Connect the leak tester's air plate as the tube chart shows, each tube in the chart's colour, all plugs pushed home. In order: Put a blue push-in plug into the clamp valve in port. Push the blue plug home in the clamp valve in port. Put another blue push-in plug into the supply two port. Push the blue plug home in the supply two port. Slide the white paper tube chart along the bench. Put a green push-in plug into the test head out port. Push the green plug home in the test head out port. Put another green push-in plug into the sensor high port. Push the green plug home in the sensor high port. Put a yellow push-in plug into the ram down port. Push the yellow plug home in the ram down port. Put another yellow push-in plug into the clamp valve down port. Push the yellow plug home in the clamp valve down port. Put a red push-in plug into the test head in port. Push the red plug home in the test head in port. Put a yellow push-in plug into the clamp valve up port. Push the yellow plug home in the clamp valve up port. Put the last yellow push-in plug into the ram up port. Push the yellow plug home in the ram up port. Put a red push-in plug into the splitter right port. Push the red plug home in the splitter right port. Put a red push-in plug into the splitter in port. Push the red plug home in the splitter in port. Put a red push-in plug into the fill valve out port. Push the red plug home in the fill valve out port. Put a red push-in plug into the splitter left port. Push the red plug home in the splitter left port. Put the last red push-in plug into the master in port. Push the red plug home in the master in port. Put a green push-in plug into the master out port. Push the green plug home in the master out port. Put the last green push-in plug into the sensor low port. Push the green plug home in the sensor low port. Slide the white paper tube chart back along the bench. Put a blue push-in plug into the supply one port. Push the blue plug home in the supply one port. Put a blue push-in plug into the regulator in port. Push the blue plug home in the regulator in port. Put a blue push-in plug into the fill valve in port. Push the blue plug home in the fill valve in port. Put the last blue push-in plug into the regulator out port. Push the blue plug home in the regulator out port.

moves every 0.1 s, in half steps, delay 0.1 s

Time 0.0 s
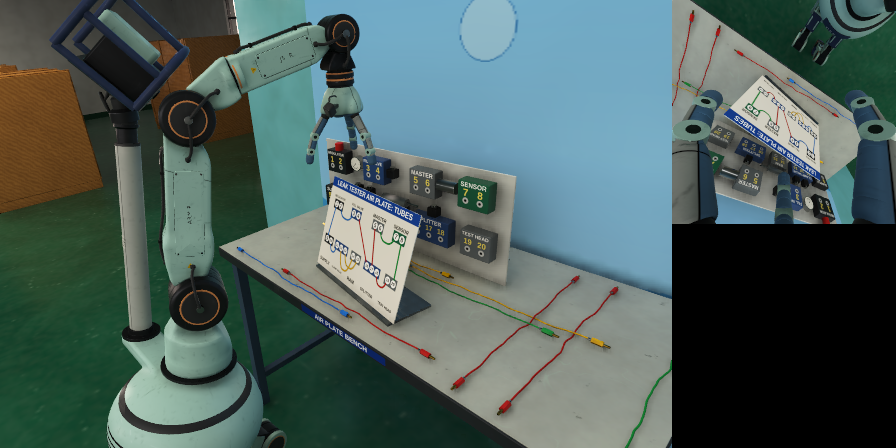C524 R502567497500600501429499570142t500418647i571541647m429541647e428535463

hold
E510499
E533497
E558494
E569493
E557494
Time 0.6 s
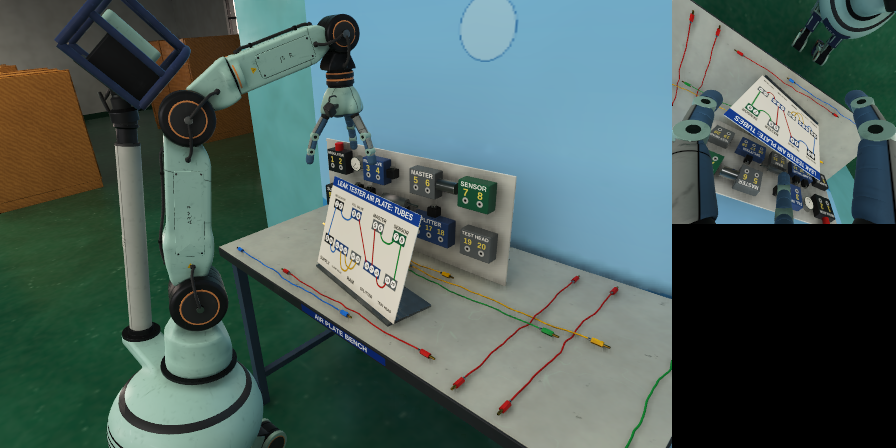C524 R502567497500600501429499570142t500418647i571541647m429541647e428535463

hold
hold
hold
hold
hold
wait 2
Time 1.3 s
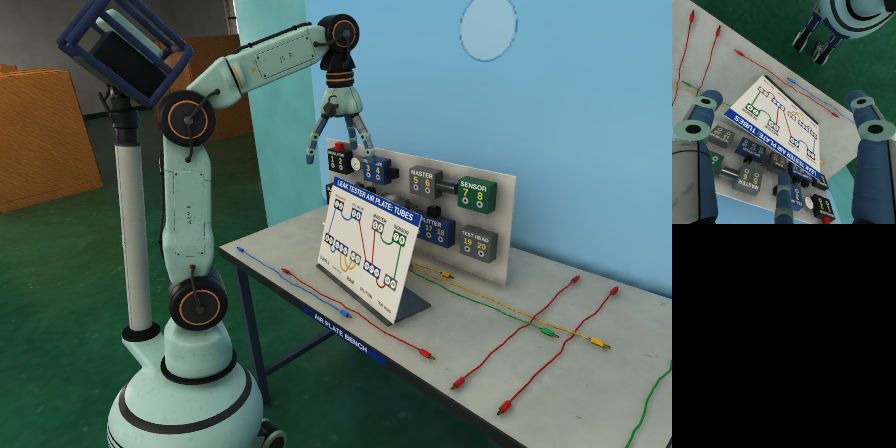C524 R502567497500600501429499570142t500418647i571541647m429541647e428535463

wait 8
R500498500t500501500i499500500m501500500
R500492500t500512500i490494500m510494500
R500488500
R500490500t500510499i491495499m509495499
Rt500507499i491495499m509495499
Rt500506500i490495500m510495500
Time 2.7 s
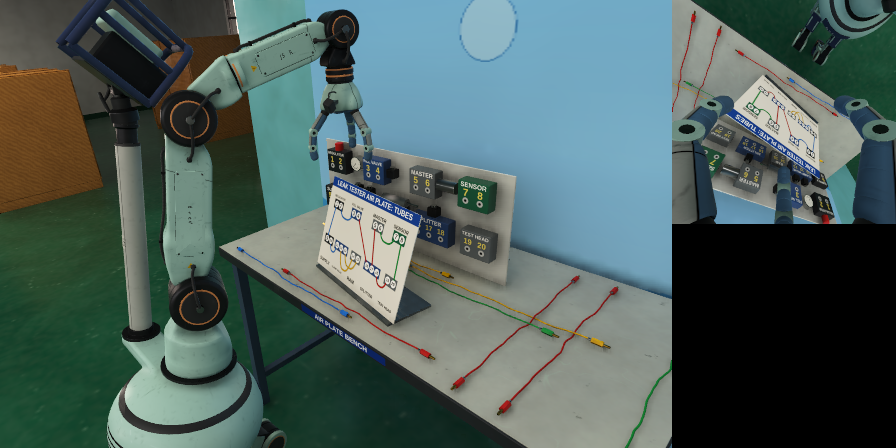C524 R502565497500600501429500570121t500431647i559534647m441534647e429535463

Rt500505500i490494500m510494500
Rt500506500i489494500m511494500
R500498500t500507500i490494500m510494500
R500488500t500508500i490494500m510494500e500488500
R500474500t500509500i490494500m510494500e500474500
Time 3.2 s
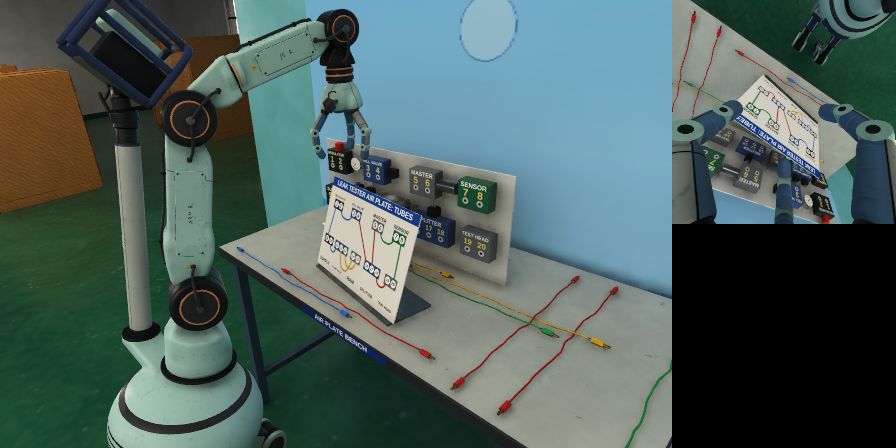C524 R502564497500600501429499570093t500440646i545526647m455526647e429535463

R500460500t500509500i490494500m510494500e501464498
R502452501t500509500i490494500m510494500e504462501
R502448501t500511500i490494500m510494500e504460501
R500452500t500512500i489494500m511494500e503458500
R500458500t500512500i490494500m510494500e498458499
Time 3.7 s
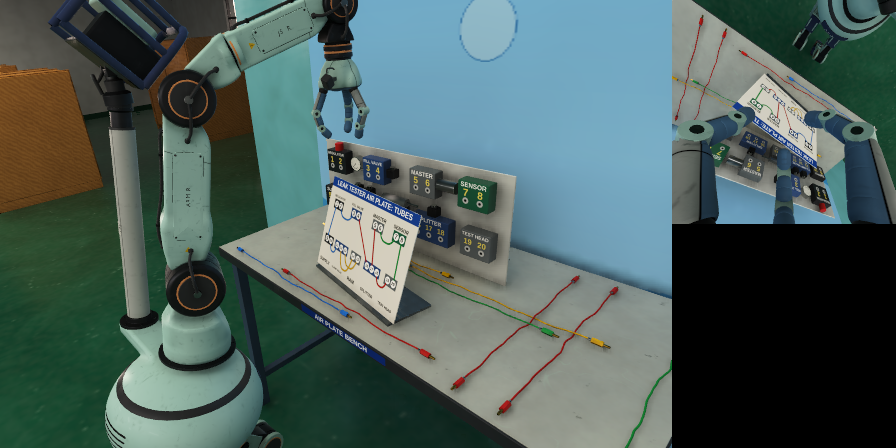C524 R502553497500600501429500570061t500455647i530518647m470518647e430526463

R500456500t500512500i495497500m505497500e498456499
R500456500t500512500i496498500m504498500e498454499
R502456501501500498500t500503500i498499499m502499499e497454498
R502458501t500509497i485491494m515491494e497452498
R500458500t500520490i472484483m528484483e497452498
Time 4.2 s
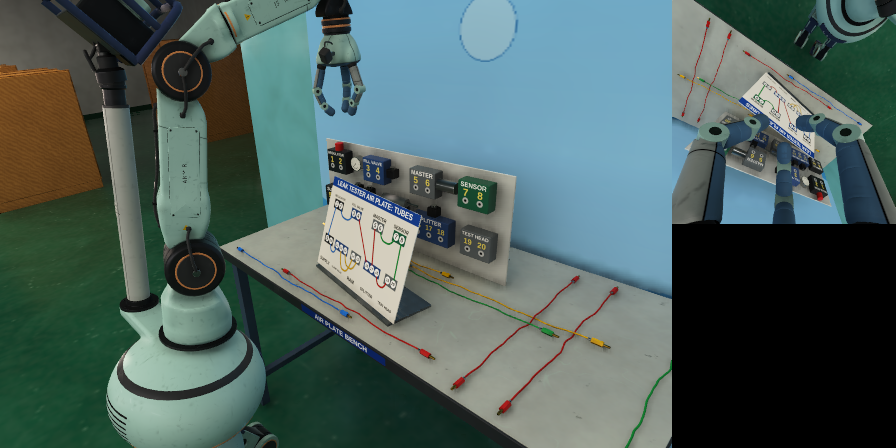C524 R502540497501600501429500570034t500472647i520512646m480512646e430514463

R500460500t500504500i502501501m498501501e497452498
R500462500t500499502i504502503m496502503e497454498
R500468500t500492506i513509507m487509507e497454498
R500482500499500502500t500496502e495458496
R500496500t500498501e497476498
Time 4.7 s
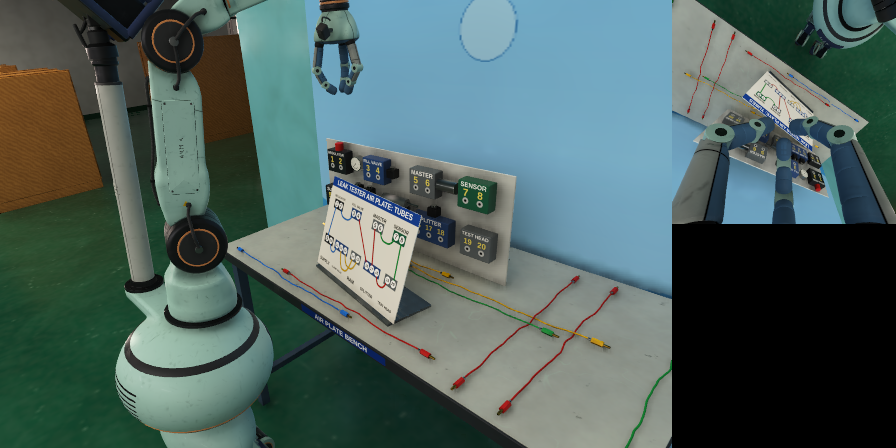C524 R502530497501600501429500570023t500478646i516509645m484509645e429501462

hold
hold
hold
hold
hold
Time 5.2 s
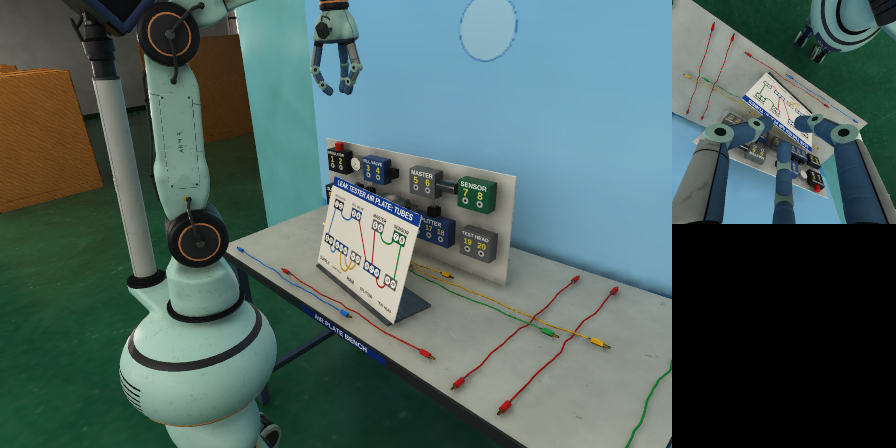C524 R502530497500600501429499570029t500477647i519511647m481511647e428498462

B503504499
B508512497
B514520494
B518526492
B521530491
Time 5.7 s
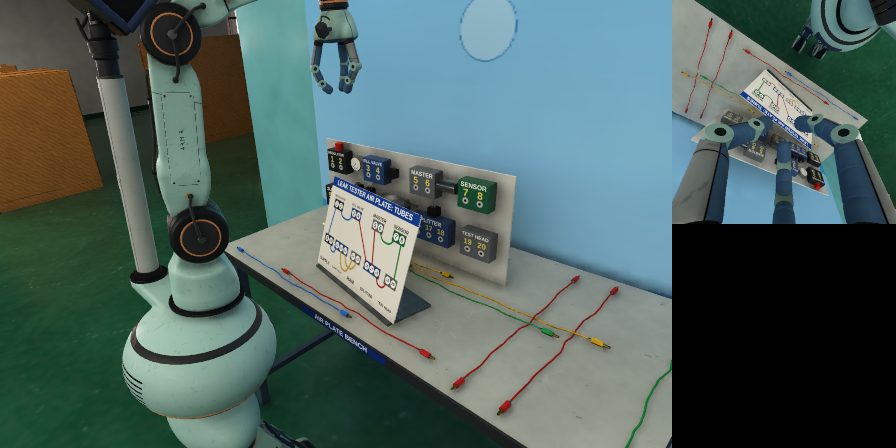C524 R501530503500600501430499571029t500477647i519511647m481511647e427498467

B522531491
R500500500 B521529491
B518525492
B514520494
B508513497
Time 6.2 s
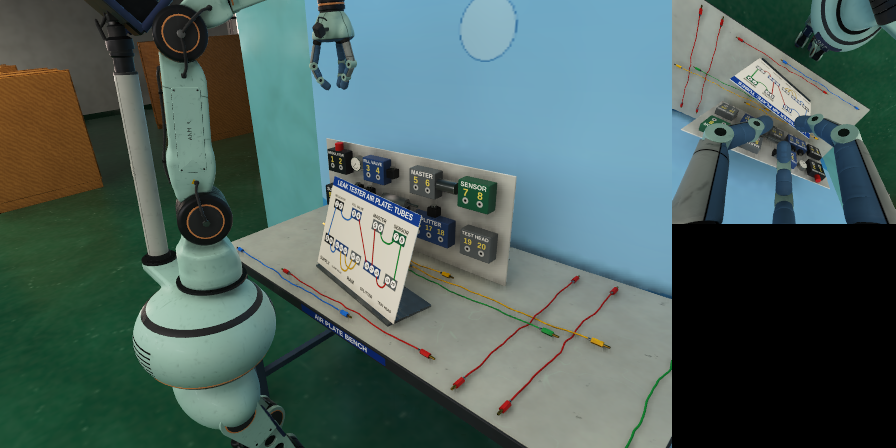C524 R499530520500600501432500573029t500477647i519511647m481511647e424498486

hold
hold
hold
hold
hold
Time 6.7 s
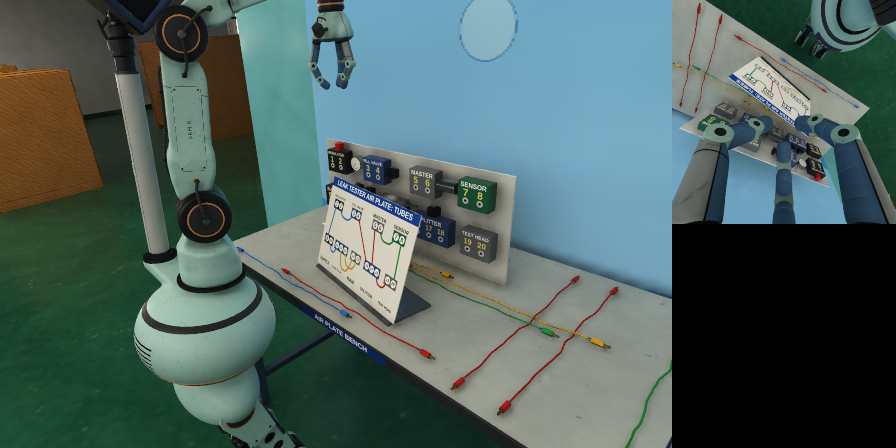C524 R499530521500600501432499574029t500477647i519511647m481511647e424498489

hold
hold
Rt500501500i499499500m501499500
R499502502498504496500t500503499i496498498m504498498
R495510504495508489500t500511495i486492493m514492493
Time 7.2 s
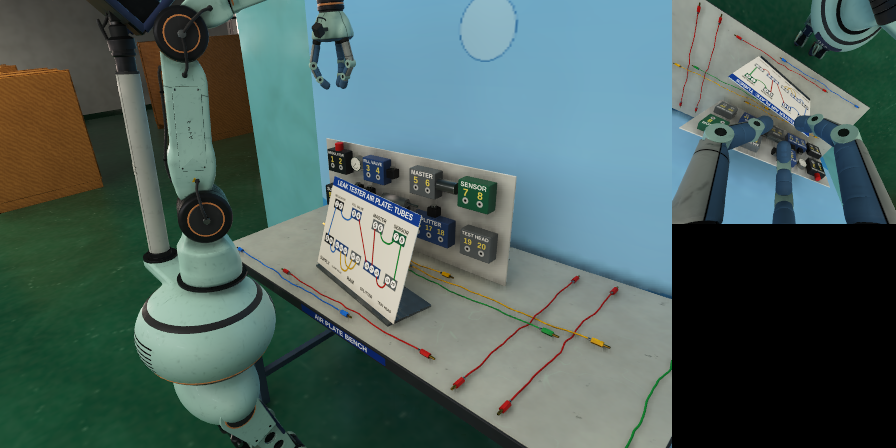C524 R499530521501600501433500574028t500477646i519511647m481511647e424498489

R490538508490510486500t500504499i495497498m505497498
R486570510484510487500t500509496i488493494m512493494
R486590510482510488500t500498502i501501502m499501502
R487602508482510488500t500495503i507504504m493504504
R487608508483510486500
